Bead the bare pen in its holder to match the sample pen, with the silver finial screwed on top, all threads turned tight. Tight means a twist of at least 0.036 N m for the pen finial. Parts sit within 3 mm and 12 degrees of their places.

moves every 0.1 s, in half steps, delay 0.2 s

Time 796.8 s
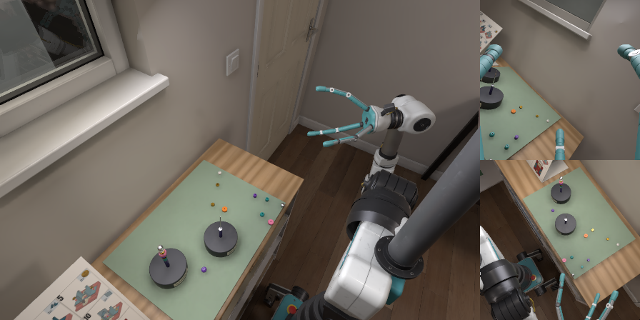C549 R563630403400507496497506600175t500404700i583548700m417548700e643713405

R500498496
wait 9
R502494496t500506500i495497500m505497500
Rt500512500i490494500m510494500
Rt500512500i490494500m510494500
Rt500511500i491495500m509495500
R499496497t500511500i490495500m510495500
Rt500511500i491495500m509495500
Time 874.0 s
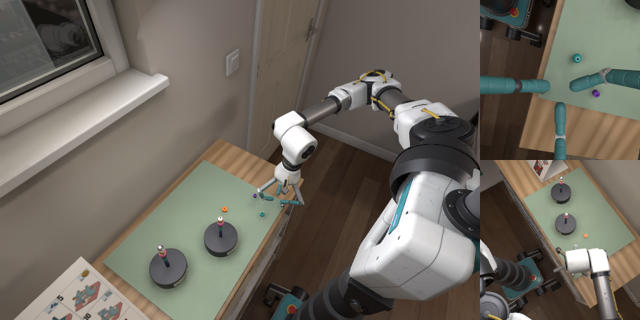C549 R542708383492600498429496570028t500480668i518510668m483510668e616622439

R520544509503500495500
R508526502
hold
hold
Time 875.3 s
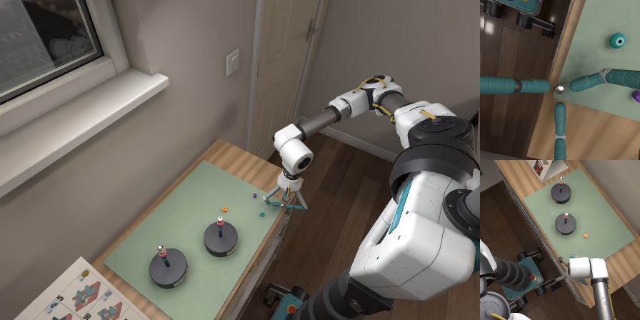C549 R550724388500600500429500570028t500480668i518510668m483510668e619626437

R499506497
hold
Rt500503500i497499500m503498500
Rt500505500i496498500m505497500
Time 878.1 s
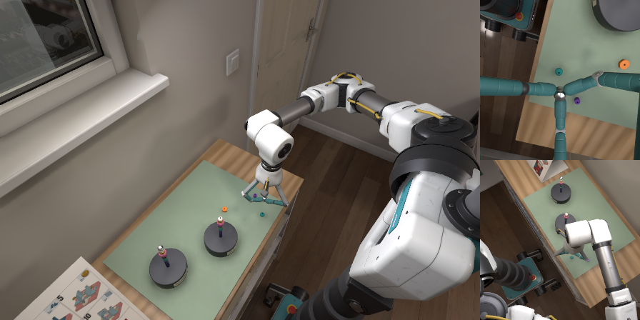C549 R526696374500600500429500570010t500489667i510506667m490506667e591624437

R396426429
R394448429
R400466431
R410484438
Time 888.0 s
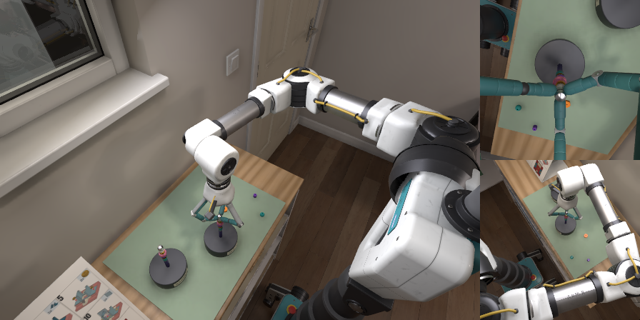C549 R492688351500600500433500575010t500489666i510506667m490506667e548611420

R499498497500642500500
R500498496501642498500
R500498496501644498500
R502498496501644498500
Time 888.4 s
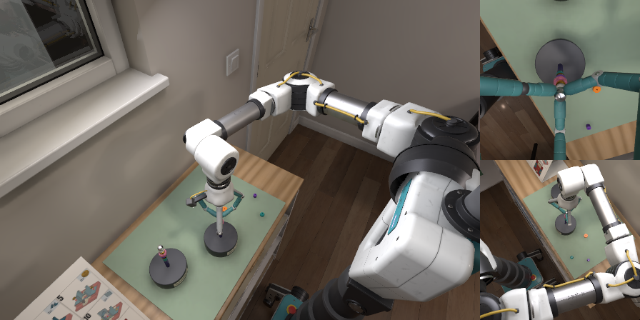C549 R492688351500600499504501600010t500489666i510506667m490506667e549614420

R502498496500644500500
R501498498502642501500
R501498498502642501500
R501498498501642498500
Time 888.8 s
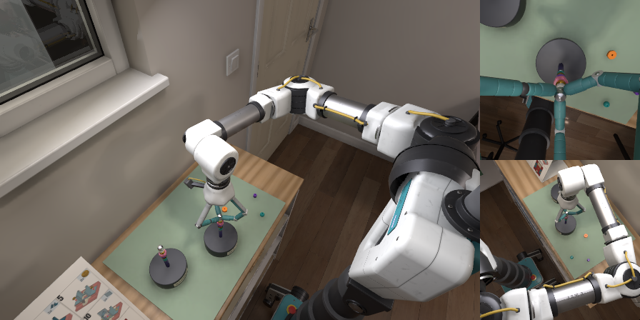C549 R492688351501600499573500568010t500489666i510506667m490506667e549617419

R500498496501642498500
R500498496500642500500
R502498496500642500500
R502498496500644500500
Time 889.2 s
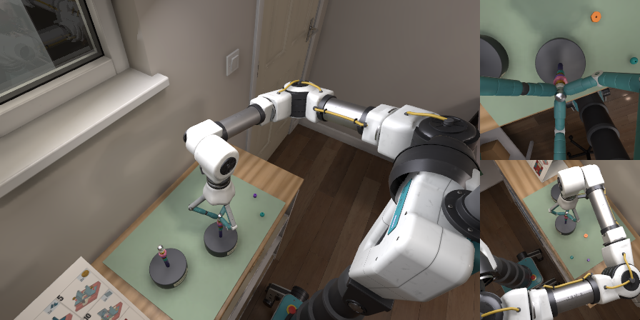C549 R492688351500600499600500498010t500489666i510506667m490506667e550621419

R501498498500644500500
R501498498501644498500
R500498496501642498500
R500498496501642498500
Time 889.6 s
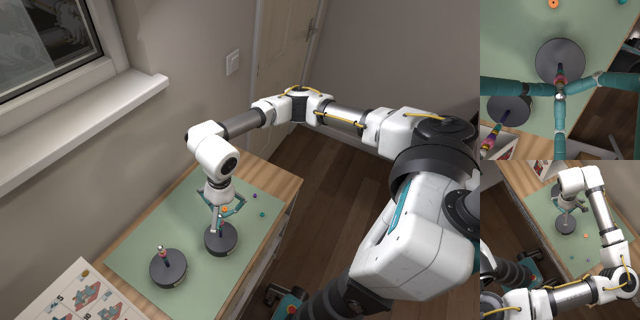C549 R492688351500600499570499428010t500489666i510506667m490506667e551625418

R500498496500642500500
R502498496500642500500
R501498498500636500500
R502498496500600500500
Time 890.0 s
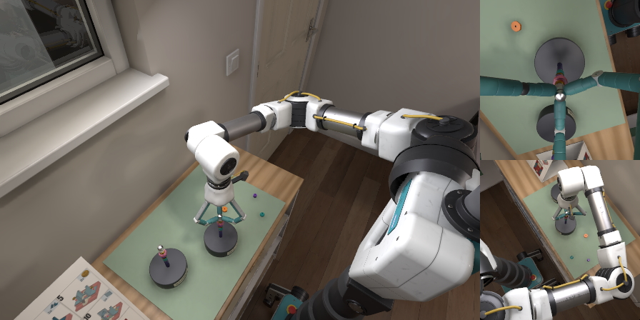C549 R492688351500600499500499400010t500489666i510506667m490506667e551630416

R501498498500558500500
hold
hold
hold
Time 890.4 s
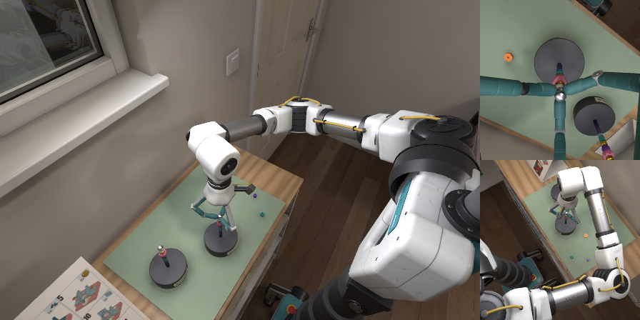C549 R492688351499600499450499413010t500489666i510506667m490506667e552634415

R500498496
Rt500502499i496497497m504499498
Rt500501500i499499500m501500500
R502498496501492498500t500499500i500501500m499500500
R501498498500456500500t500499500i501501500m499500500
R501498498500416500500t500498500i501501500m498501500
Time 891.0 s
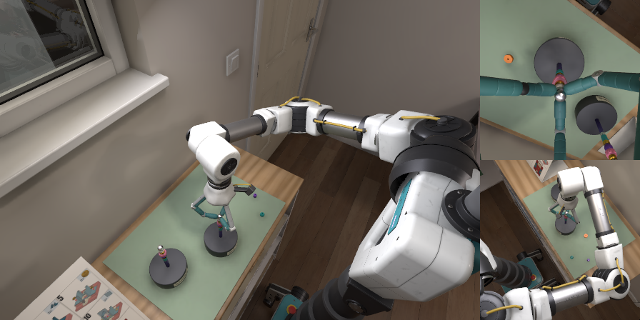C549 R492688351499600499449499414011t500489666i511506667m490506667e552634415

R501498498502382501500t500497500i502501500m498501500
R499498497502366501500t500495500i504502500m496503500
R500498496502360501500
R500498496500360500500t500498501
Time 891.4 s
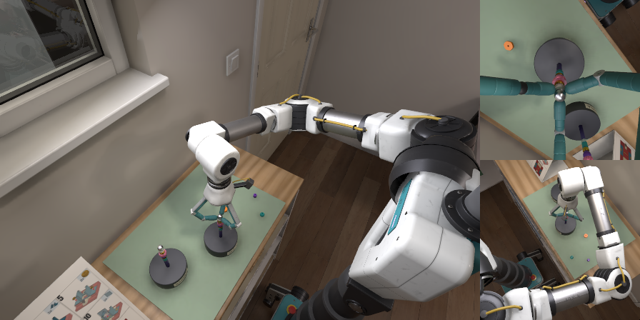C549 R492688351500600499481499402015t500486667i512507668m488507668e552631416

R501498498500358500500
R501498498500358500500
R501498498500358500500
R502498496500358500500
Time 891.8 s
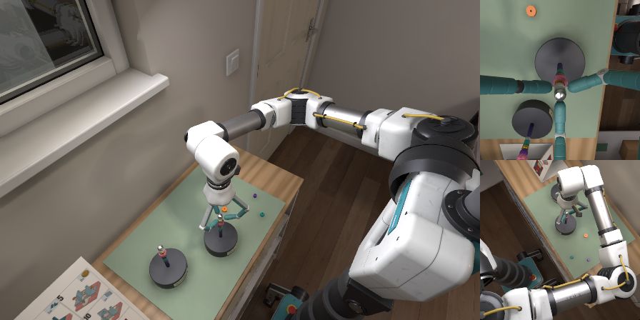C549 R492688351500600499554499416023t500482667i516509668m484509668e551626417

R500498496499358502500
R502498496499356502500
R499498497499356502500
R501498498500356500500
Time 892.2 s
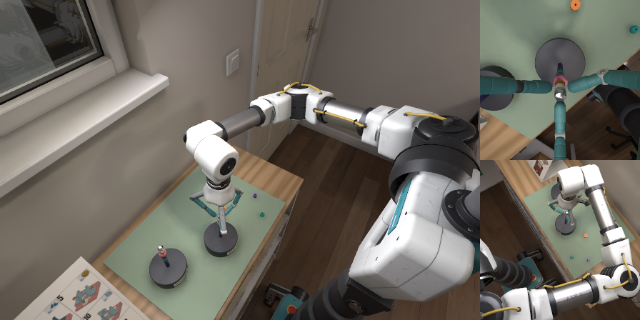C549 R492688351501600499597499477023t500482668i516509668m484509668e550622418

R499498497500358500500
R502498496500358500500
R502498496500358500500
R501498498500358500500
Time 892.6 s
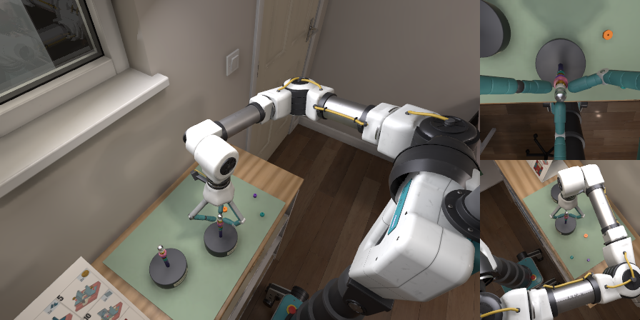C549 R492688351500600499585500552023t500482668i516509668m484509668e549618419

R499498497499358502500
R500498496499358502500
R502498496499358502500
R502498496500358500500t500503500i497499500m502498500
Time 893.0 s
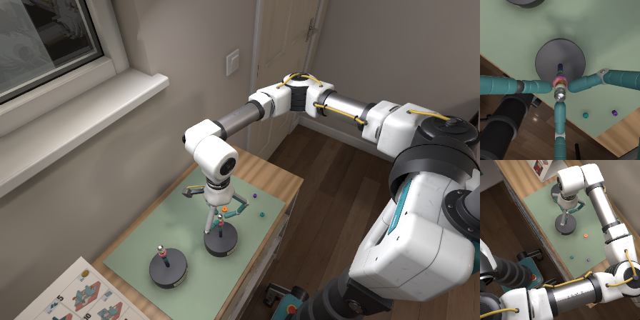C549 R492688351501600500525500597023t500482668i516509668m484509668e548615419

R501498498502356501500t500505500i495498500m504497500
R501498498502356501500t500505500i495498500m504497500
R501498498500356500500t500505500i496497500m505498500
R502498496500372500500t500505500i496497500m505498500
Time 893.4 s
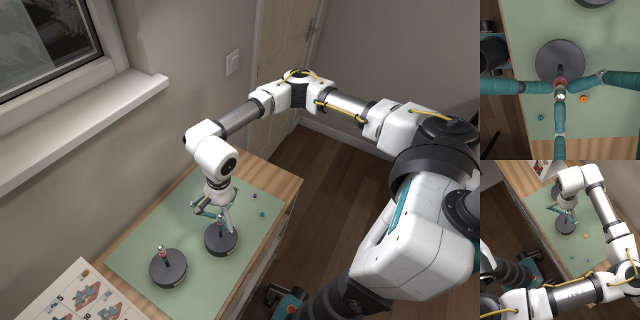C549 R492688351500600500450500587018t500485668i513508668m486507668e548612420

R502498496500444500500t500501499i499499499m501499499
R499498497500528500500t500503498i496498497m504498497
R499500497500594500500t500504497i495497496m505497496
R499498497500626500500
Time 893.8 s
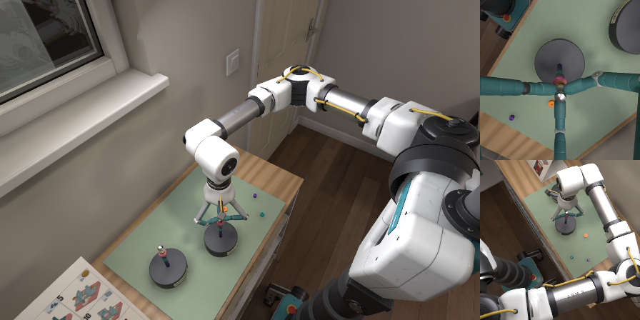C549 R492688351500600500407500536011t500489668i510506668m489506668e548610420

R502498496500638500500
R502498496500642500500t500503498
R502498496500642500500
R501498498500642500500
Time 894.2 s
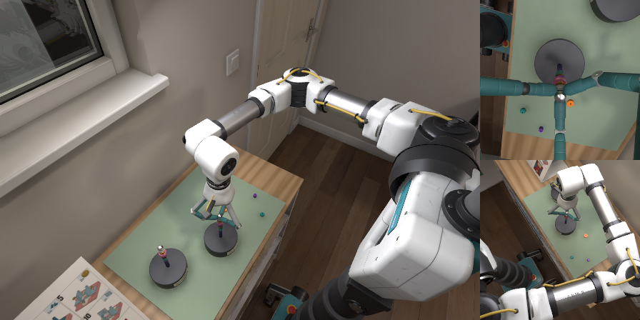C549 R492688351500600500441500581010t500489667i510506667m489506667e548612420

R501498498501642498500
R499498497500644500500
R500498496500644500500
R502498496500642500500
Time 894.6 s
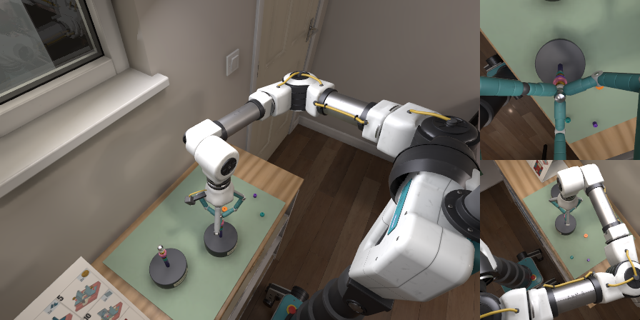C549 R492688351500600500514500599010t500489667i510506667m489506667e549615420

R502498496500642500500
R501498498501642498500
R502498496501644498500i495499498
R500498496501644498500
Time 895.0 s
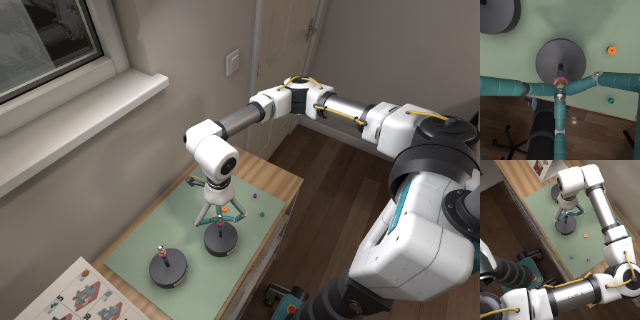C549 R492688351500600499579500561010t500489667i510506667m489506667e549618419

R500498496500642500500
R499498497500642500500
R502498496500642500500
R501498498501642498500
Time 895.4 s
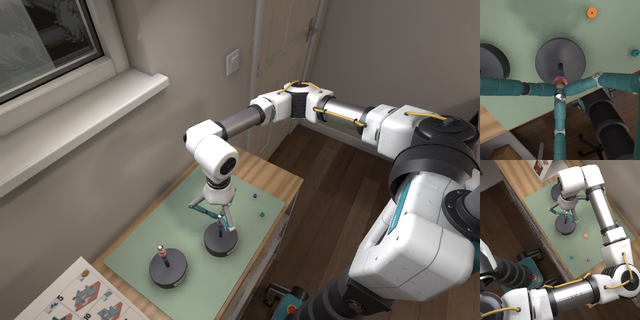C549 R492688351500600499599500488010t500489667i510506667m489506667e550622418

R502498496501642498500
R502498496501644498500
R500498496500644500500
R499498497500644500500
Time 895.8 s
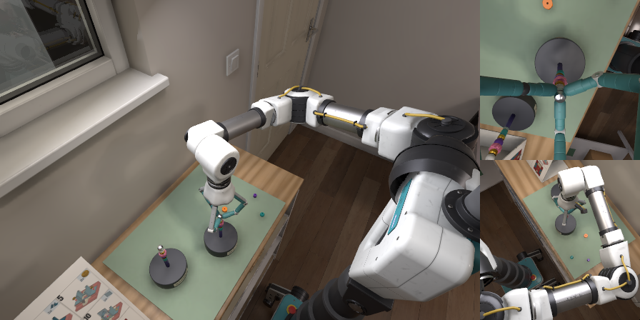C549 R492688351500600499563499422010t500489667i510506667m489506667e551626418

R500498496500642500500
R501498498501636498500
R502498496501600498500
hold
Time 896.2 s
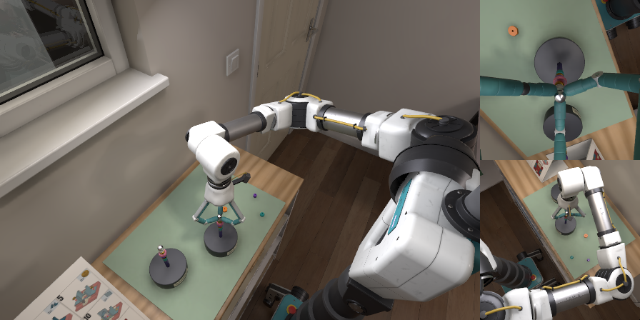C549 R492688351499600499490499401010t500489667i510506667m489506667e552631416

hold
hold
hold
hold
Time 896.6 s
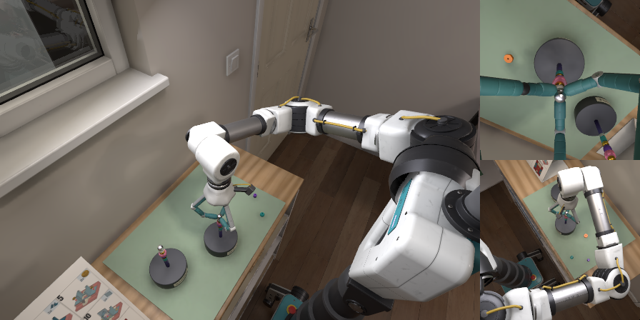C549 R492688351500600499449499414010t500489667i510506667m489506667e552634415

Rt500502499i496498498m504497498
R499498497500492500500t500501499i499499499m501499499
R499498497500456500500t500499500i501500500m500501500
R499498497500416500500t500499500i501501500m499501500
R501498498500382500500t500498500i502501500m498501500
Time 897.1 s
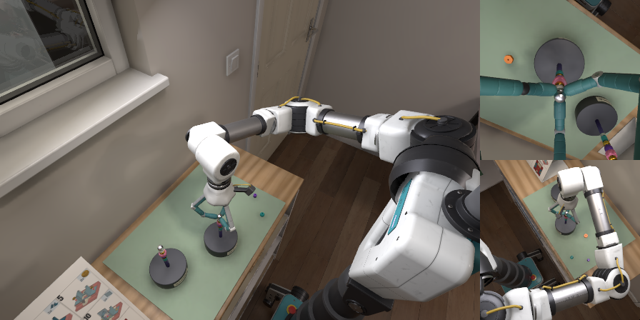C549 R492688351500600499449499414011t500489667i510506667m489506667e552634415

R501498498501366503500t500497500i502502500m498501500
R502498496499360502500t500495500i504502500m496502500
R502498496499358502500m497502500
R500498496500358500500
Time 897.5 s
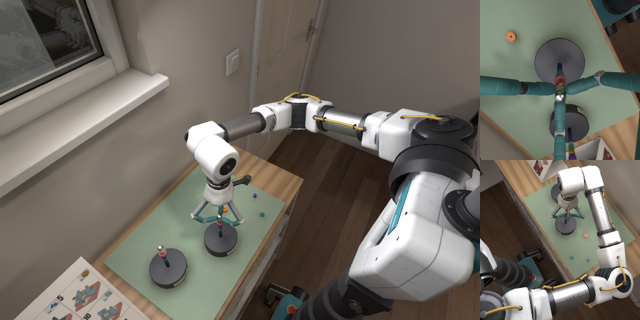C549 R492688351500600499499499400016t500486667i512508667m487507667e551630416

R499498497500358500500t500499500i501500500
R499496497502358501500i501500500
R502498496500358500500
R502498496499358502500
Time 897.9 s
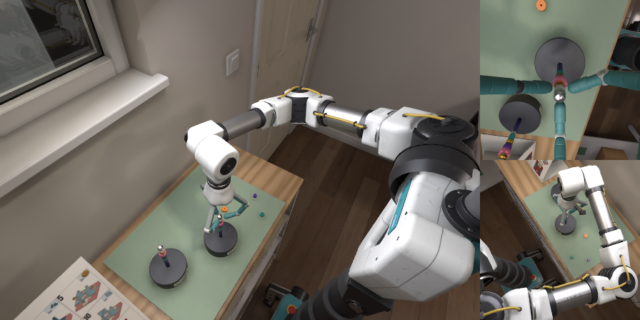C549 R492688351500600499569499428023t500482667i515509667m484509668e551625418

R501498498500358500500
R501498498499358502500
R501498498500358500500
R502498496499358502500
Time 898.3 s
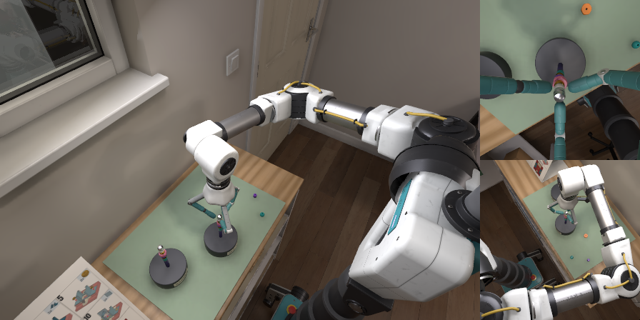C549 R492688351500600499600499496024t500482667i516509667m484509668e550621419

R500498496500356500500
R502498496500356500500
R499498497500356500500
R499498497499358502500
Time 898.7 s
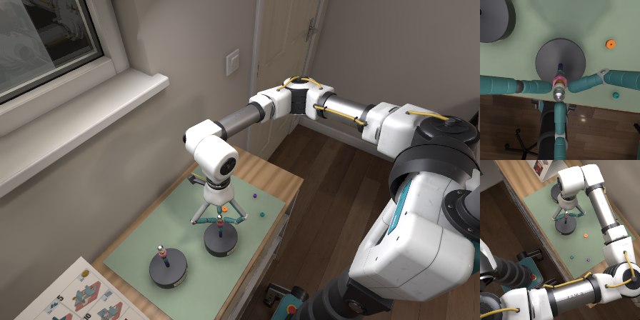C549 R492688351501600499574500567024t500482667i516509667m484509668e549618419

R501498498499358502500
R501498498499358502500
R502498496500358500500t500502500i498499500m502499500
R502498496500358500500t500505500i496497500m504497500
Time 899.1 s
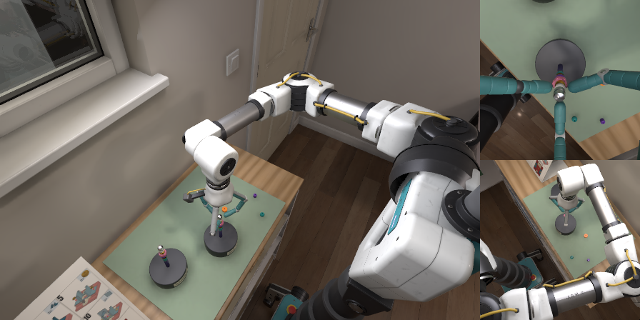C549 R492688351501600500506500600024t500482667i516509667m484509668e548614419

R502498496502358501500m504497500
R499498497500356500500t500505500i496498500m504497500
R499498497500370500500t500505500i496498500m504498500
R502498496500442500500t500505500i496498500m505498500
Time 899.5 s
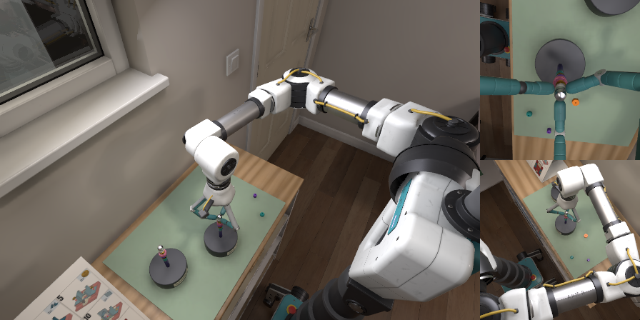C549 R492688351500600500434500575015t500486667i513507667m487507667e548612420

R502498496500528500500t500501499i498498498m503499498
R501498498500596500500t500503497i495497496m505497496
R501500498500628500500m505497496
R499500497500638500500
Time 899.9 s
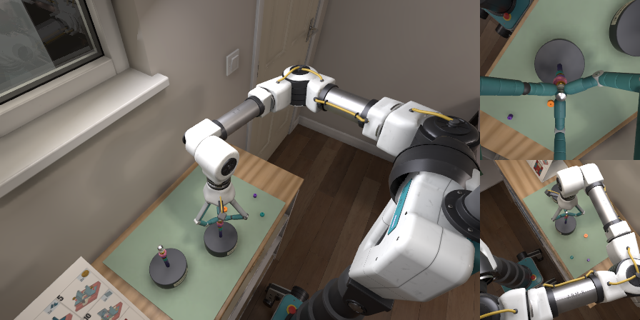C549 R492688351500600500409500541011t500489668i511506668m490506668e548610420

R500498496500640500500m504498498
R500498496500642500500
R501498498501642498500
R501498498501642498500
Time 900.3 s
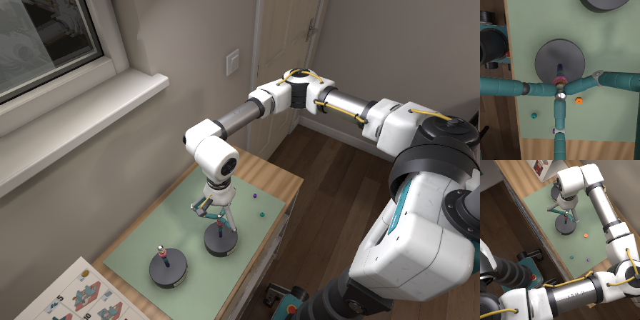C549 R492688351500600500458500591010t500489667i511506667m490505667e548613420

R502498496500642500500
R500498496500642500500
R502498496500644500500
R501498498501644498500
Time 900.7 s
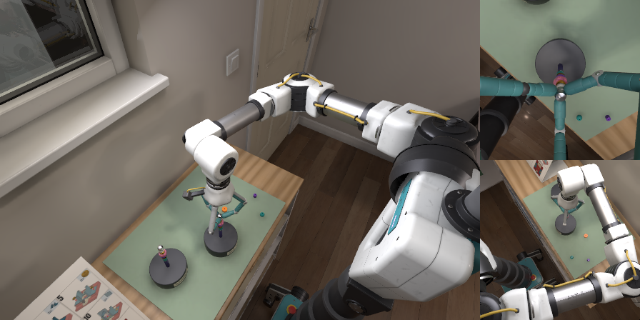C549 R492688351501600500533500595010t500489667i511506667m490506667e549616419

R501498498501644498500
R501498498501642498500
R500498496500642500500
R500498496502642501500
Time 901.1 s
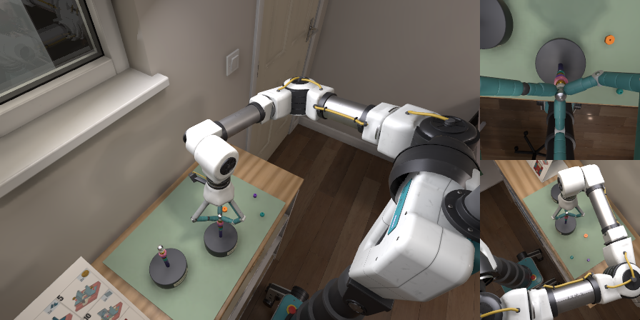C549 R492688351501600499590500544010t500489667i511506667m490506667e549619419

R500498496500642500500
R502498496501642498500
R501498498501644498500
R501498498501644498500
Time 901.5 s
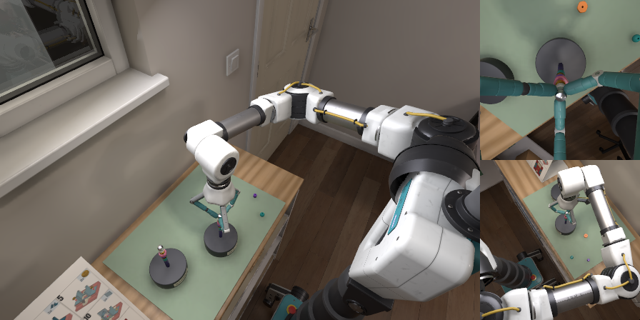C549 R492688351500600499595500469010t500489667i511506667m490506667e550623418

R501498498500644500500
R502498496500642500500
R502498496500642500500e505524494
R500498496501642498500
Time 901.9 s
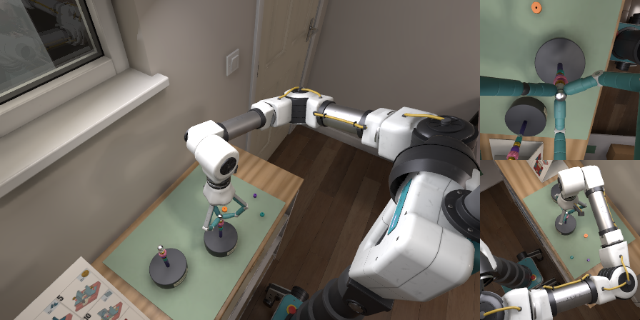C549 R492688351500600499546499411010t500489667i511506667m490506667e551627417

R500498496501636498500
R500498496501600498500
R502498496500558500500
hold
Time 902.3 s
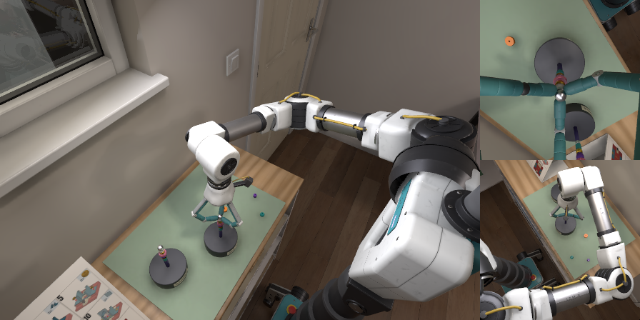C549 R492688351500600499472499404010t500489667i511506667m490506667e551631416

R501498498
hold
hold
Rt500502499i496499498m503498498
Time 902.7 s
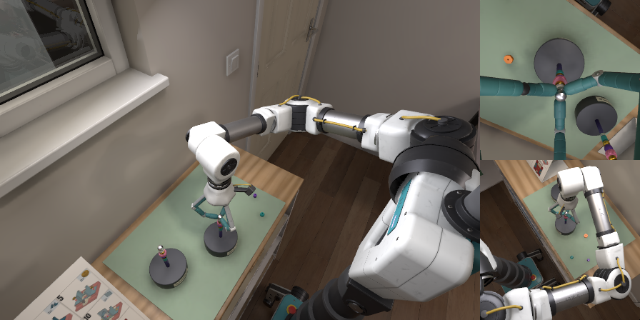C549 R492688351500600499449499414010t500489667i511506667m490506667e552633415

R500498496500492500500t500501500i498500500m501499500
R500498496500456500500t500499500i501500500m499500500
R500498496500416500500t500499500i501500500m499501500
R501498498502382501500t500498500i502501500m499501500
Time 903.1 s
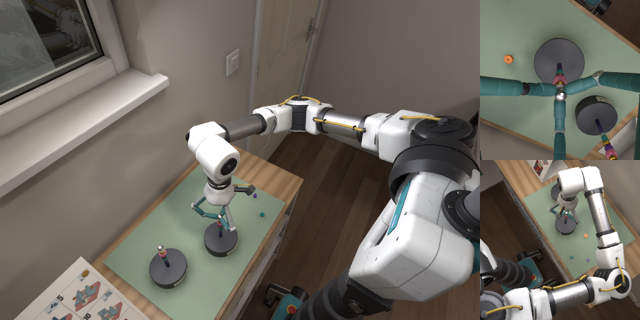C549 R492688351500600499449499414010t500489667i511506667m490505667e552633415

R501498498502366501500t500497500i502501500m498502500
R501498498500360500500t500495500i504502500m496503500
R501498498500358500500
R502498496500358500500t500497500
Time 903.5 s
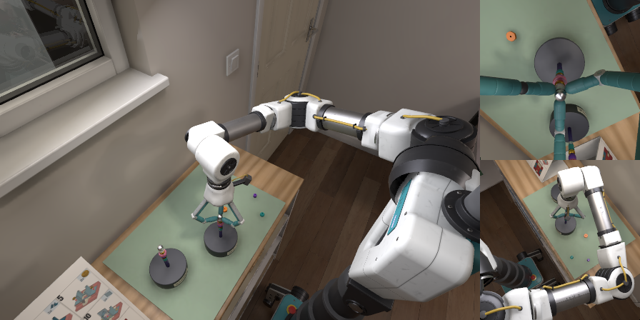C549 R492688351500600499499499400015t500486667i513507668m488507667e551629417

R501498498499358502500
R502498496499358502500
R499498497499358502500
R501498498502358501500
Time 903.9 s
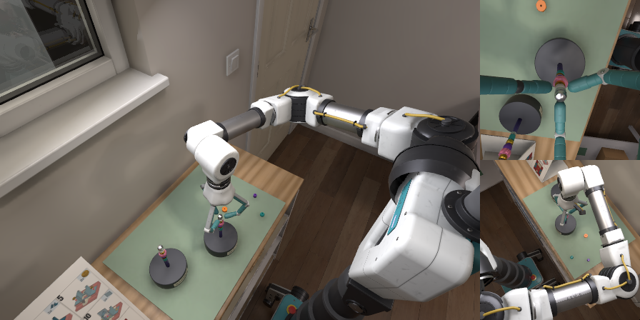C549 R492688351500600499569499428023t500482667i516509668m485509667e550625418

R499498497502358501500
R502498496500356500500
R500498496500356500500
R500498496500356500500
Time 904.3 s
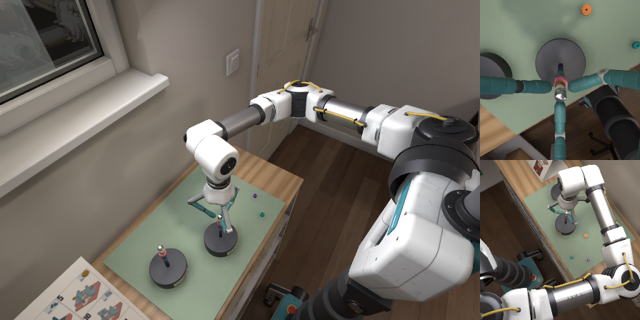C549 R492688351500600499600500496024t500482667i516509668m485509668e550620419

R502498496500358500500
R501498498500358500500
R501498498499358502500
R501498498499358502500
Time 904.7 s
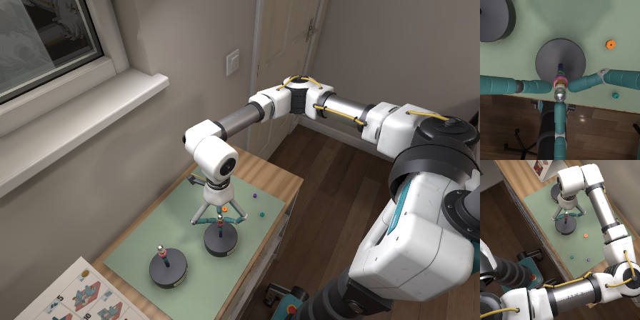C549 R492688351501600500574500568024t500482667i516509668m485509667e549617419

R502498496500358500500
R502498496500358500500
R500498496500358500500t500502500i497499500m502498500
R499498497500356500500t500505500i495498500m504497500
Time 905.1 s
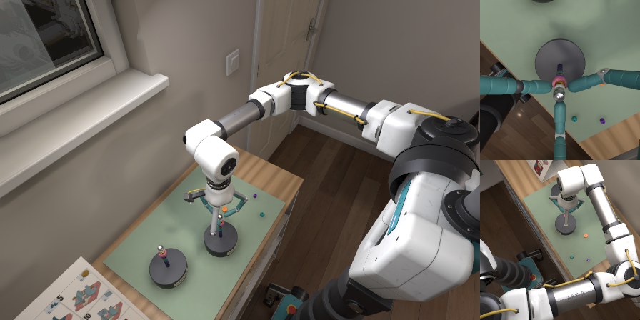C549 R492688351500600500506500600024t500482667i516509668m485509667e548614420

R501498498500356500500m504498500
R501498498500356500500t500504500i496497500m504498500
R502498496500372500500t500504500i496497500m504498500
R502498496500444500500t500501500i496497500m501500500
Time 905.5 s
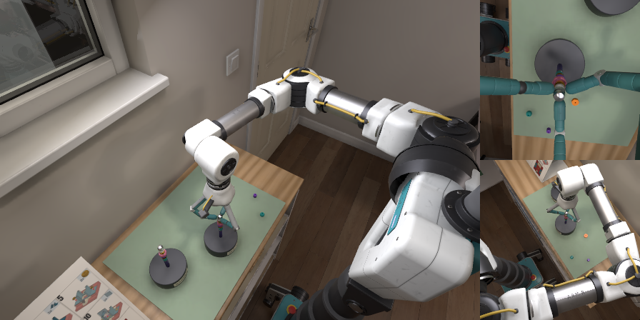C549 R492688351500600500434500575015t500486667i512507668m488507667e548611420

R499498497500528500500t500501499i498499498m503499498
R499500497500594500500t500504497i495498496m506497496
R499500497500626500500t500503498i497499497m504498497
R502498496500638500500i496498498m504498498
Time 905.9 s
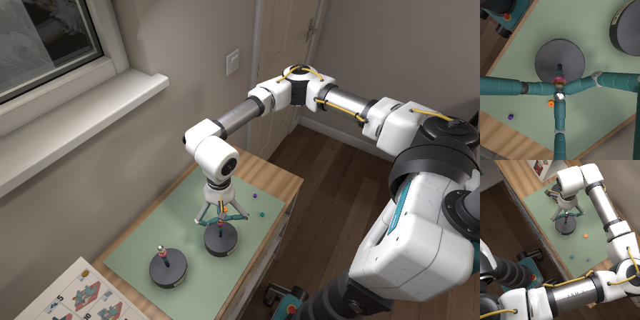C549 R492688351500600500409500541011t500487667i510505668m489506668e548610420

R502498496500642500500m504497498
R502498496500642500500t500504498i495497497m505497497
R499498497500642500500
R501498498501642498500
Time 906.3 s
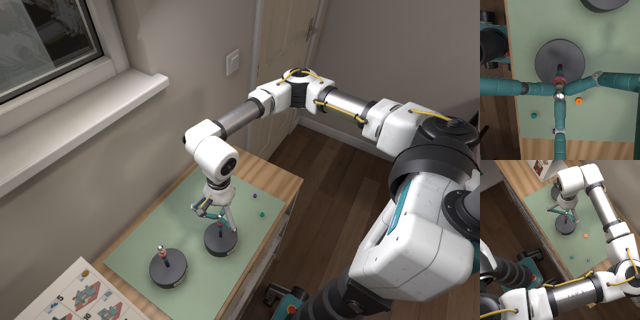C549 R492688351500600500457500590010t500488667i510506667m490506667e548612420

R502498496501644498500t500503498
R502498496501644498500
R500498496500642500500
R500498496500642500500
